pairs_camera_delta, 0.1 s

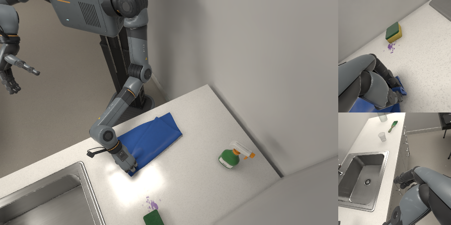R -535 -115 760, 55 76 34, -83 53 15, 96, tips 17 -13 122, 29 106 124, 6 107 125, -18 107 121. L -191 257 946, 1 50 86, -74 -58 34, 1, tips 16 -34 124, 24 -51 125, 6 -52 125, -13 -48 121. Camera 1890, 3 -48 -88

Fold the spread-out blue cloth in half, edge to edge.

R: position x=+0 y=+0 z=+0 | L: position x=+2 y=+0 z=-5 grip=-1 thumb thumb_x=+6 thumb_y=-41 thumb_z=-20 index index_x=-2 index_y=+24 index_z=-11 middle middle_x=+0 middle_y=+11 middle_z=-6 ring ring_x=+0 ring_y=+0 ring_z=+0
